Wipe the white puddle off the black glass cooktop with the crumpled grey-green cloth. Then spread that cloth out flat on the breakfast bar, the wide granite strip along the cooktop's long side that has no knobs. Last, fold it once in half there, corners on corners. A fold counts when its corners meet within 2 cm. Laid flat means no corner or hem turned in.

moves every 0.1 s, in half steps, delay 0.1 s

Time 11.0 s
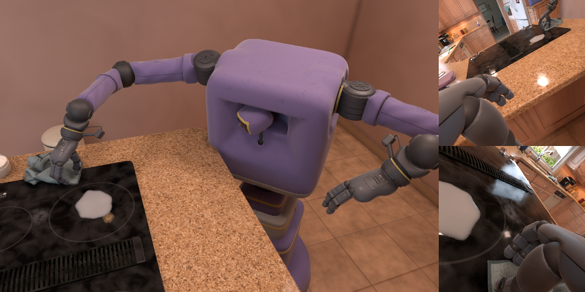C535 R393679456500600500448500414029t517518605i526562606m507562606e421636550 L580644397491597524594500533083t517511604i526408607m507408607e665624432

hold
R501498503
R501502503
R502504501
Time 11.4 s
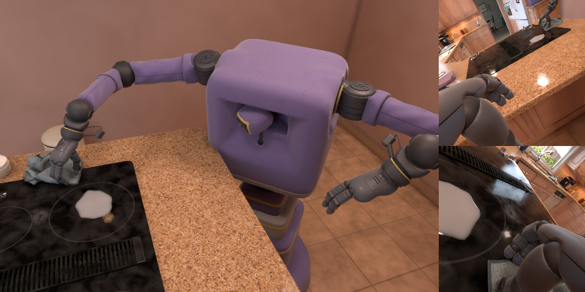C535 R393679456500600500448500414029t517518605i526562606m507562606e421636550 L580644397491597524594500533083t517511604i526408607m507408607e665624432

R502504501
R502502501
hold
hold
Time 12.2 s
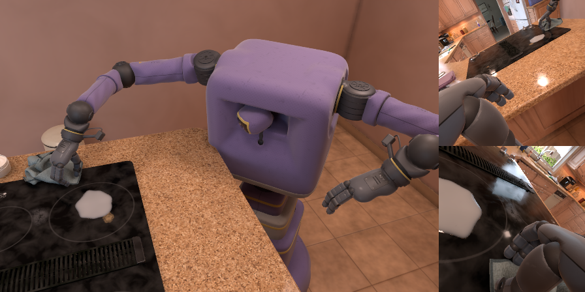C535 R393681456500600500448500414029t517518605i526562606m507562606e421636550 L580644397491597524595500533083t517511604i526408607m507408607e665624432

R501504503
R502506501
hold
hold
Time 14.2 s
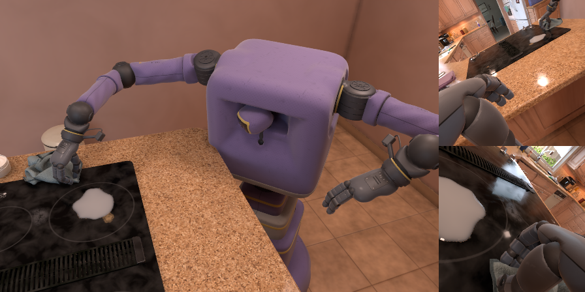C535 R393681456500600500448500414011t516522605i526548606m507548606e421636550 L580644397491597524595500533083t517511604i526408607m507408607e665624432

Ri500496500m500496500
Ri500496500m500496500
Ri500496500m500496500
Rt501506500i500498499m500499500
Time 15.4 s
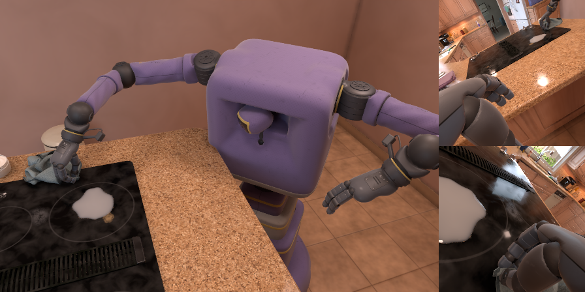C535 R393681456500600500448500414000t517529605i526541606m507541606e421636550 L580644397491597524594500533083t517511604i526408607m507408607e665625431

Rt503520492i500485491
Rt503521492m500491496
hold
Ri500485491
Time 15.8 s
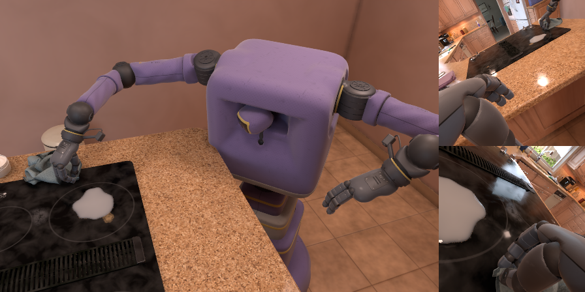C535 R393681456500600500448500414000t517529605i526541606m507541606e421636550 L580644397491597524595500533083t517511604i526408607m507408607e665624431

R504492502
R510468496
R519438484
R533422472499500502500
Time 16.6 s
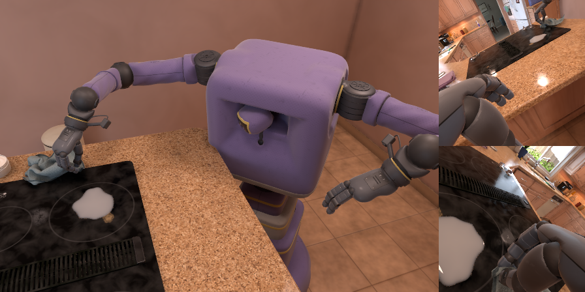C535 R403664447498600498448497415000t517529605i526540606m507540606e420634542 L580644397491597524594500533083t517511604i526408607m507408607e665624432

R566452440491500505500
R566456440489500506500e509490441
R543486464489500506500
R501532503
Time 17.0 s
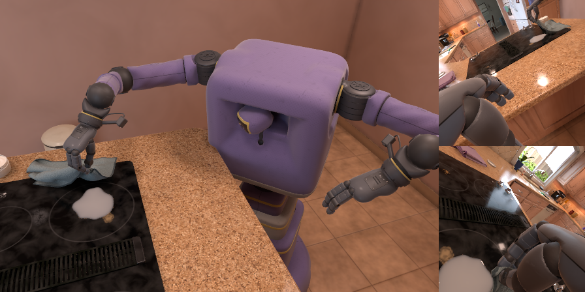C535 R416654433494599491448489415000t517529605i526540606m507540606e422632530 L580644397491597524595500533083t517511604i526408607m507408607e665624432

R467568534
R455576546
R458574543
R468570536
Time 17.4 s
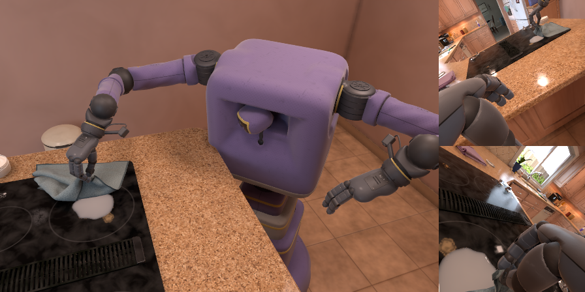C535 R412665437493599488449486415000t517529605i526540606m507540606e421636537 L580644397491597524594500533083t517511604i526408607m507408607e665624432

R476560527
R483544519
R491528511
hold
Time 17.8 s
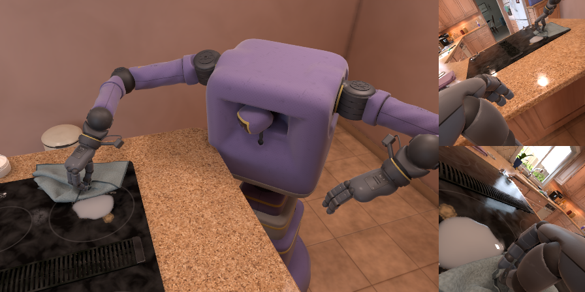C535 R407678443493599488449486415000t517529605i526540606m507540606e421639544 L580644397491597524594500533083t517511604i526408607m507408607e665624432

R499500502
hold
hold
hold
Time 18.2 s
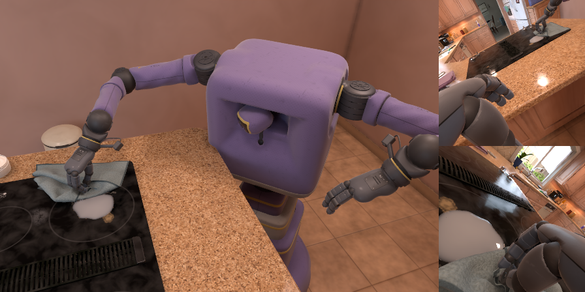C535 R406680444493599488449486415000t517529605i526540606m507540606e421640545 L580644397491597524595500533083t517511604i526408607m507408607e665624432

R500498485
R495500455
R496500431
R504500422
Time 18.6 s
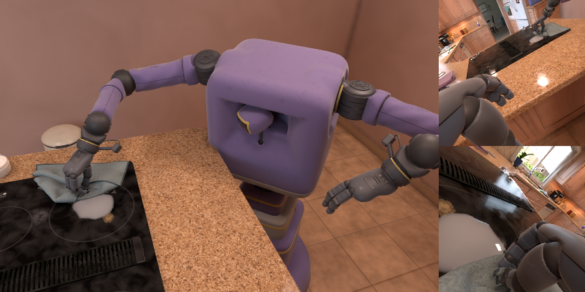C535 R405680439493599488449486415000t517529605i526540606m507540606e422641540 L580644397491597524594500533083t517511604i526408607m507408607e665624432

R520502424
R539502432
R557500450
R573500469
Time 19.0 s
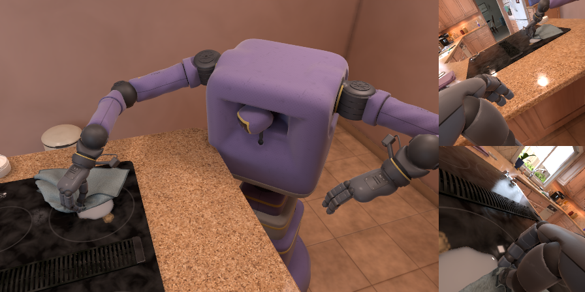C535 R409680423493599488449486415000t517529605i526540606m507540606e425644524 L580644397491597524595500533083t517511604i526408607m507408607e665624432

R578502495
R576502520
R564506544
R547508565
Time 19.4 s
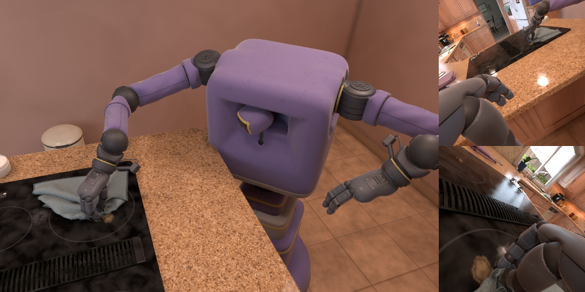C535 R425680420492599488449486415000t517529605i526540606m507540607e427646520 L580644397491597524594500533083t517511604i526408607m507408607e665624432

R525510577
R498512584
R474512580
R452512573
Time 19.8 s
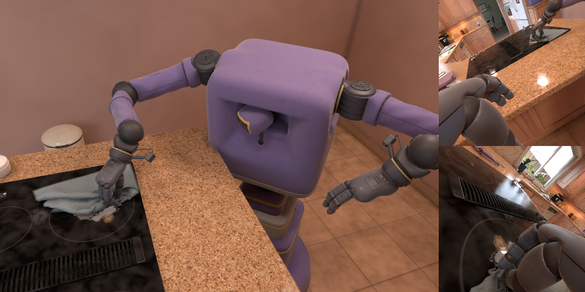C535 R430680434492599487449485415000t517529605i526540607m507540607e424646532 L580644397491597524594500533083t517511604i526408607m507408607e665624432

R436512560
R425512547
R419508523
R419506497
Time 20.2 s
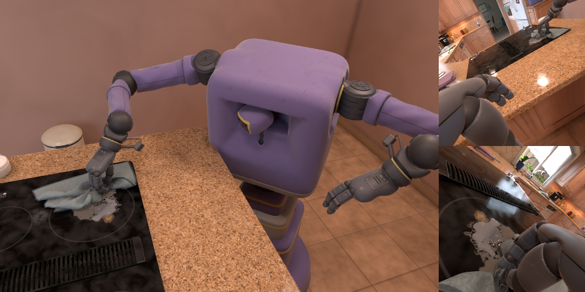C535 R419680445493599487449485415000t517529605i526540607m507540607e422642546 L580644397491597524595500533083t517511604i526408607m507408607e665624431

R436504467
R460500445
R488498430t503522492
R509496426
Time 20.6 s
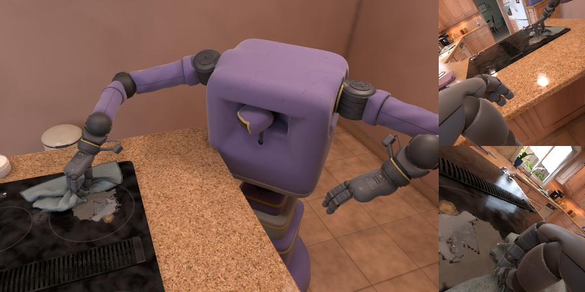C535 R406680439493599488449487415000t517529605i526540607m507540607e422643539 L580644397491597524595500533083t517511604i526408607m507408607e665624431

R533494431
R551496445
R564496466t503522491
R570500492
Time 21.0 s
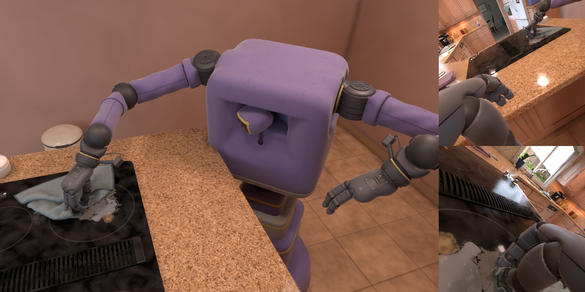C535 R412680424493599489449487415000t517529605i526541607m507541607e425646525 L580644397491597524594500533083t517511604i526408607m507408607e665624432

R555500508
R527500507
hold
hold
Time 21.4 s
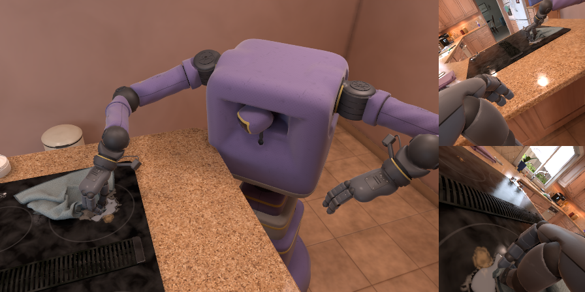C535 R423680423492599488449486415000t517529605i526541607m507541607e427648523 L580644397491597524594500533083t517511604i526408607m507408607e665624432

hold
R518476503500494500500
R539454501500486500500
R554438501500480500500
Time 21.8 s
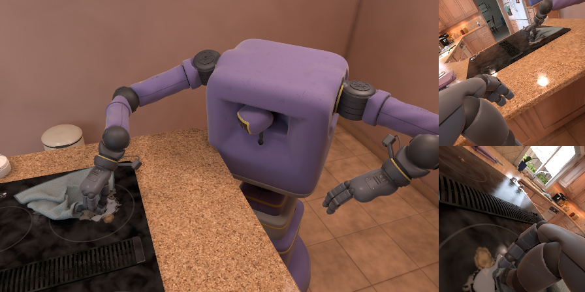C535 R424679423493599488450486414000t517529605i526541607m507541607e426647523 L580644397491597524594500533083t517511604i526408607m507408607e665624432

R563434500500478500500
R573436502500476500500
R580446505500474500500
R587464510502470501500e502486484
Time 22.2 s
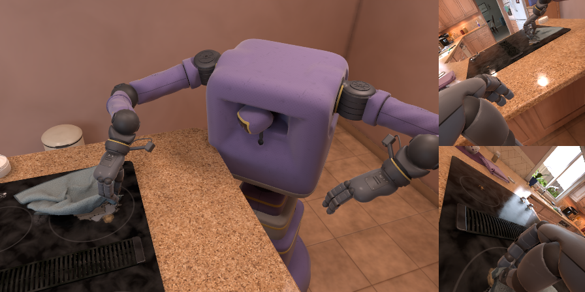C535 R437666422495599487464486408000t517529605i526541607m507541607e426643520 L580644397491597524595500533083t517511604i526408607m507408607e665624432

R590484513504468500500e503490482
R593500515505468498500
R593508515505470498500
R593514516504470500500
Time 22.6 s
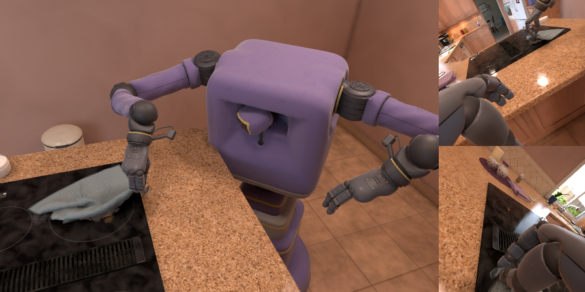C535 R457662424498599489486489402000t516529605i526541607m507541607e427642517 L580644397491597524594500533083t517511604i526408607m507408607e665625431

R592516518504470500500
R592516518504470500500
R591518516504472500500
R591522516504476500500
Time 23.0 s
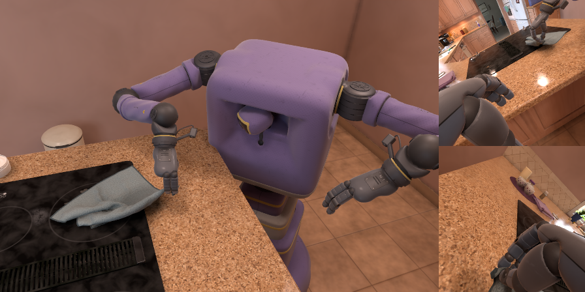C535 R477666428500600492509492401000t516529605i526541607m507541607e430644512 L580644397491597524595500533083t517511604i526408607m507408607e665625432

R591526516506480500500
R590526518506482500500e529512460
R590526518504480500500
R588524517504480502500
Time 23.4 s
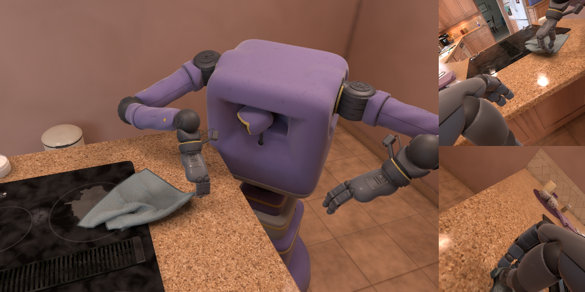C535 R496672431501600497525497403000t516530605i526541607m507541607e436648504 L580644397491597524594500533083t517511604i526408607m507408607e665625432

R585526515504482502500
R573522513502484501500
R554516511502488501500
R529508508
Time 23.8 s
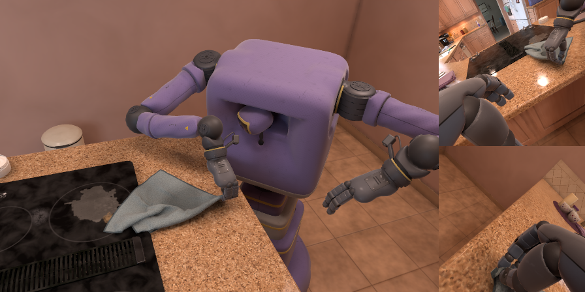C535 R514677434500600499538499407000t516530605i526540607m507541607e444651495 L580644397491597524594500533083t517511604i526408607m507408607e665625432

hold
hold
hold
hold
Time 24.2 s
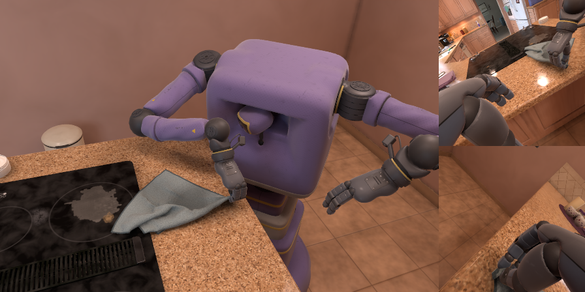C535 R518679434500600500540500408000t516530605i526540607m507541607e446652494 L580644397491597524595500533083t517511604i526408607m507408607e665625432

hold
R497496503
hold
hold
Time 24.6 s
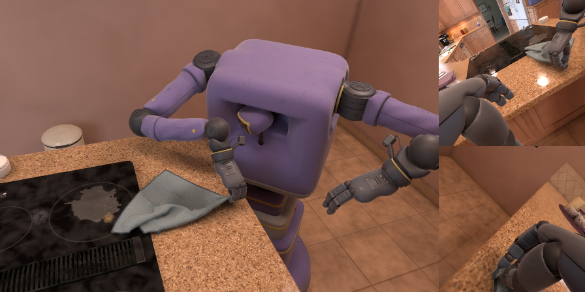C535 R518678434500600500540500408000t516530605i526540607m507541607e446652494 L580644397491597524594500533083t517511604i526408607m507408607e665625432

hold
R499490502t503519493i500488492m500494496 Lt500489501i500512500m500512500
R498484504t501507497i500502497m500507500
R498480504t501493500i500517500m500517500 L498498504t500487501i500511500m500511500
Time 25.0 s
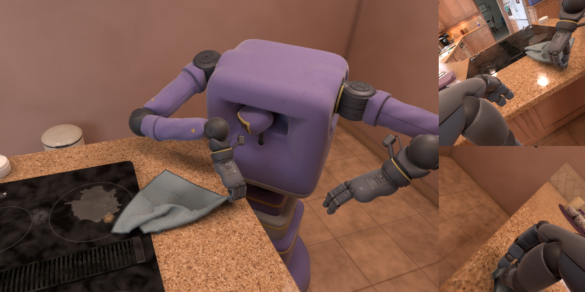C535 R518678434500600500540500408000t516530605i526541607m507541607e445652494 L580644397491597524594500533083t517509605i526410607m507410607e665625432

R498480506t501487501i500520500m500523501 L498502506t500488500i500511500m500511500
R496476505t500484501i500519500m500519500 L496506505t500487500i500512500m500512500
R494474504t500491501i500510500m500509500 L493510506t500488500i500512500m500512500
R491472505i500503499 L491512507t500490500i500511500m500511500
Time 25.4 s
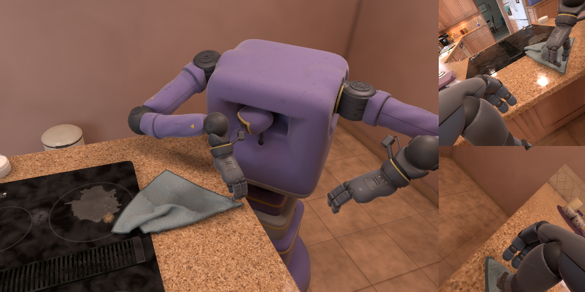C535 R517674435500600500540500408024t517521606i526560607m507560607e445650493 L580645397491597524594500533052t517493606i526426607m507426607e665625432

R485472509 L487514510i500504499m500502499
R466470520 L477518519496496498500t500499500i500504500m500504500
R444472531500504500500 L467522528495490496500i500501500m500501500
R423480540500506500500e446484562 L464524530492484494500t500493499i500508499m500505500
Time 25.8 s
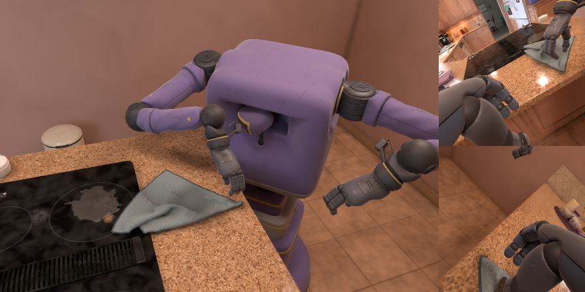C535 R513668436500600500540500408031t517517606i526563607m507563607e442647495 L577649399491597524594500534034t517484606i526434606m507434606e665626431

R412490546500508500500 L464522530490482494500t500498500i500502500m500502500
R407492548500508500500 L460520533490480494500t500492499i500506499m500503500
R407496548500508500500 L458520535490480494500t500502500i500499500m500499500
R407496548500508500500 L458520535490482494500t500502500
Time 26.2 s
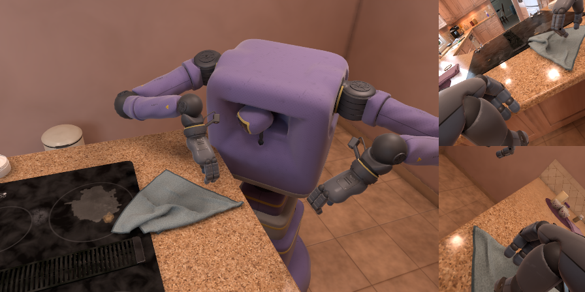C535 R495665445500600499535499406031t517517606i526563607m507563607e430644511 L569654405493598516589499546027t517481605i526439606m507438606e663626430

R407496546500508500500 L460520535490482494500e463496474
R407496546502508501500 L460522535492480494500
R409496547502508501500 L460522533492480494500
R415498545500508500500 L461522532492482494500
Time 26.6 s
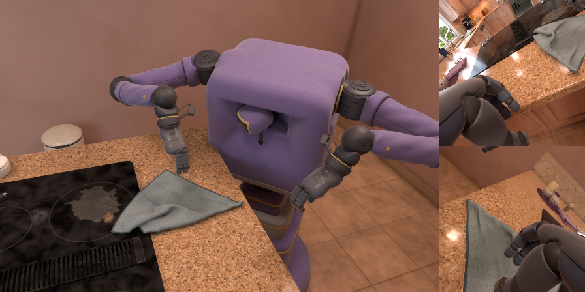C535 R475665455500600500529500404031t517517606i526563607m507563607e422641533 L560659412496600508581498558029t517482605i526437606m507437606e656626425

R420496541500506500500 L464518530491484496500
R437496532500504500500 L472514525493486497500
R458496524500504500500 L482508517494490498500
R480496511 L492502510
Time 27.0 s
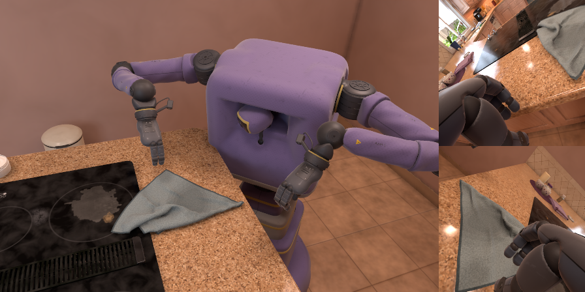C535 R458665464500600500525500403031t517517606i526563607m507563607e421636552 L552664418499600501574500568030t517482605i526437606m507437606e645628418

R494498504 L498500504498498499500
hold
hold
hold
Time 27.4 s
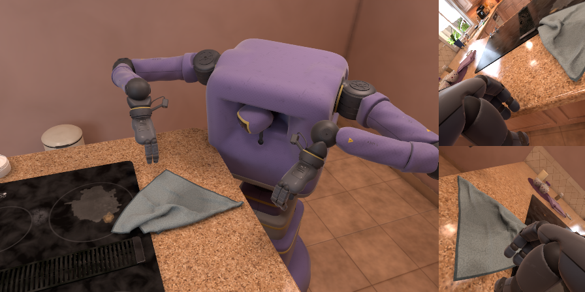C535 R455665465500600500524500403031t517517606i526563607m507563607e421635555 L551665419500600500572500569030t517482605i526437606m507437606e643628417

hold
R504496502
R506498500
hold
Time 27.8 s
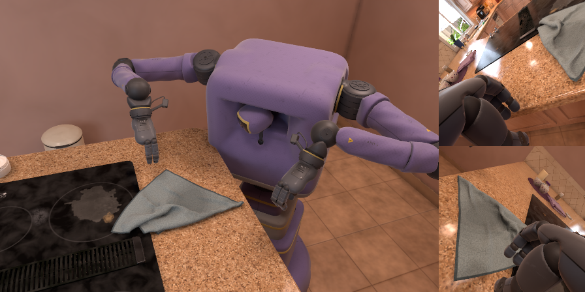C535 R455665465500600500524500403031t517517606i526563607m507563607e421635555 L551664419500600500572500569030t517482605i526437606m507437606e643628417

hold
hold
R501492503 L504492502
R501480503e502494496 L504482502e499504502
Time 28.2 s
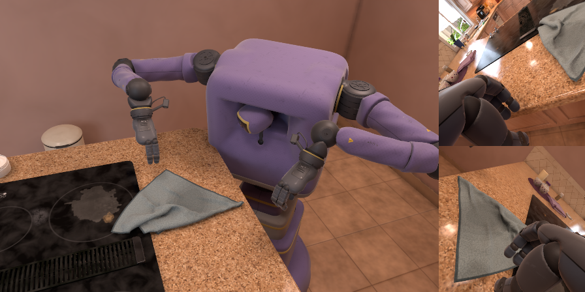C535 R456665465500600500524500403031t517517606i526563607m507563607e421635555 L551664419500600500572500569030t517482605i526437606m507437606e643628417

R501466503e504486495 L503466503e497502507
R503454503499500502500e506476496 L501454503e494494508
R503444503e507474494 L501444503e494486510
R502448501e508474492 L501448503e494482508
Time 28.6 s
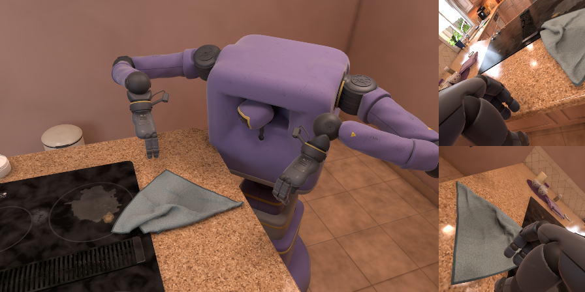C535 R456658465500600499524500403031t517517606i526563607m507563607e422631554 L551658419500600500572501569030t517482605i526437606m507437606e642627419

R500450500e507470494 L502450501e494478508
R501454503e506470496 L502456501e496478509
R502458501e506472496 L502460501e496476509
R502458501e507472494 L502458501e496476509
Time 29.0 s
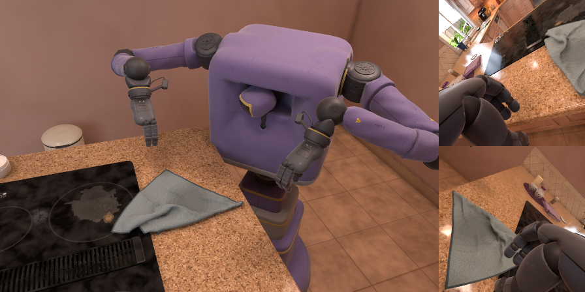C535 R456647465500600499524500403031t517517606i526563607m507563607e423625554 L551647419500600500572500569030t517482605i526437606m507437606e641622421

R502456501e507472494 L501456503e494478508
R500458500e507472494 L501458503e492482510
R500466500e508474497 L502466501e494486510
R502480501e507484499 L500480500e494496510
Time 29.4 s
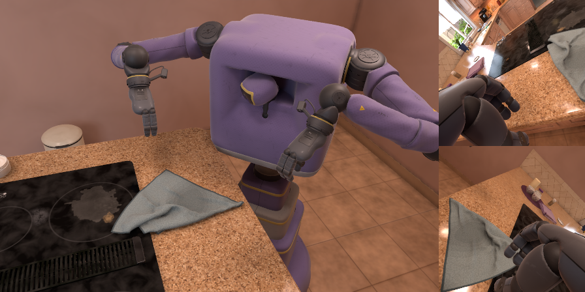C535 R456639465499600499524500403031t517517606i526563607m507563607e424618553 L551638419500600500572500569030t517482605i526437606m507437606e640618423

Re505498498 L500494500e493508506
R501498503501500498500
hold
hold
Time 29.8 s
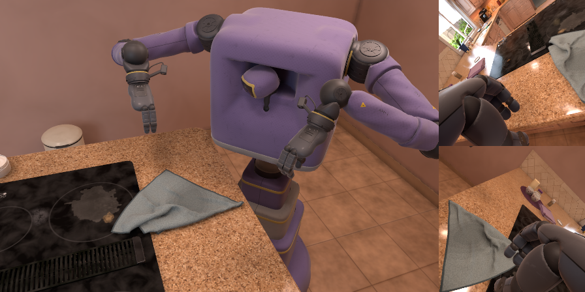C535 R456637465500600500524500403031t517517606i526563607m507563607e425616553 L551637418500600500572500569030t517482605i526437606m507437606e640618424

hold
E507503
E529513
R502498501 E561528
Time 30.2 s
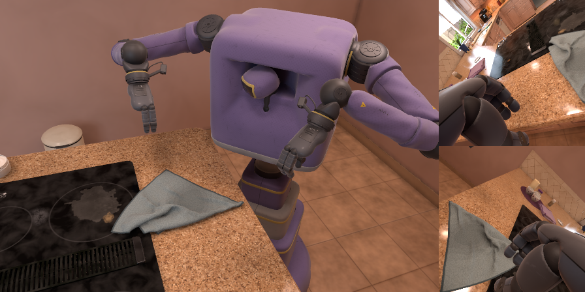C535 R456637465500600500524500403031t517517606i526563607m507563607e425616553 L551636419500600500572500569030t517482605i526437606m507437606e640618424

E589541
E602546
E594542
E566530
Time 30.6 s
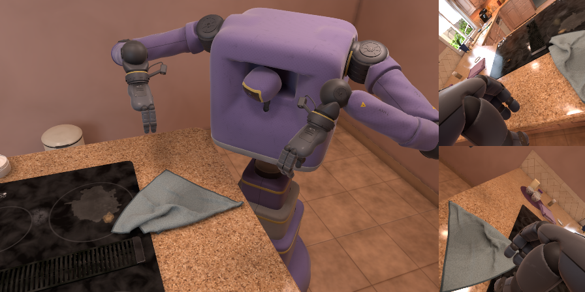C535 R456637465500600500524500403031t517517606i526563607m507563607e425616553 L551636418500600500572500569030t517482605i526437606m507437606e640618424

hold
hold
hold
hold
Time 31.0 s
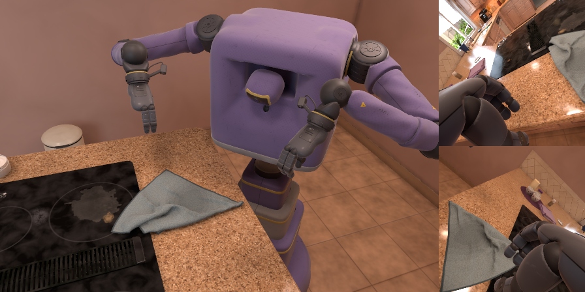C535 R456637465500600500524500403031t517517606i526563607m507563607e425616553 L551636418500600500572500569030t517482605i526437606m507437606e640618424

hold
hold
R507512502500520500500 L484512509500524500500
R512526503500540500500 L467528516500546500500
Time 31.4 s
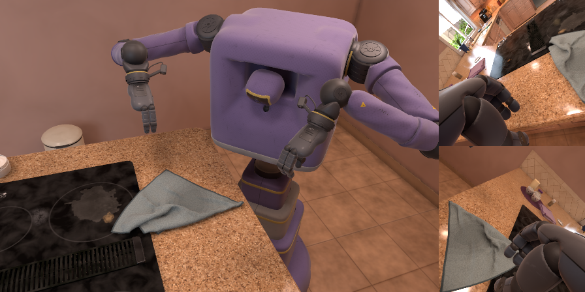C535 R456637465500600500524500403031t517517606i526563607m507563607e425616553 L551636418500600500572500569030t517482605i526437606m507437606e640618424

R515534504500548500500 L459536522500558500500
R515536504500550500500 L457538522500560500500
R517538503500552500500 L457538522500560500500
R517538503500552500500 L457536522500560500500
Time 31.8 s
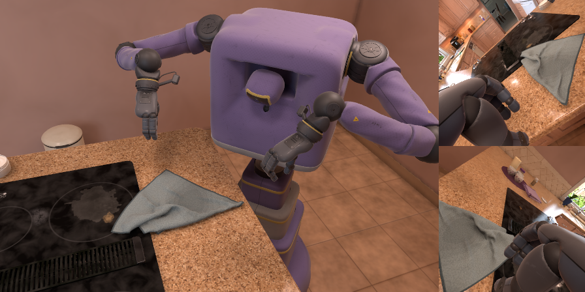C535 R458644465500600500491500400031t517517606i526563607m507563607e426620553 L543644422500600500593500537030t517482605i526437606m507437606e637622424

R517536503500552500500 L457536522500560500500
R516536505500552500500 L457538522500560500500
R515536504500552500500 L457538522500560500500
R515536504500550500500 L457538522498562501500
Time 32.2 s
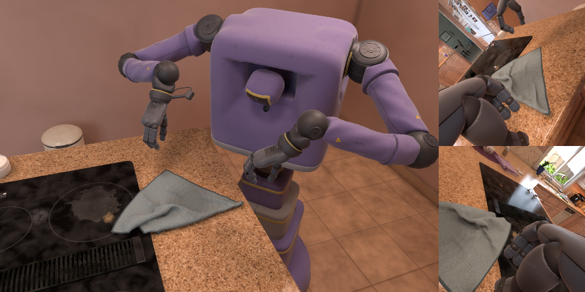C535 R461652466500600500454500411031t517517606i526563607m507563607e429628547 L533652427501600500600499492030t517482605i526437606m507437606e628626424

R515538504500550500500 L457536522500562503500
R515538504501550502500 L457536522500560500500
R515534504501548502500 L460534520500554500500
R514528502500542500500e513506461 L466528518498548501500
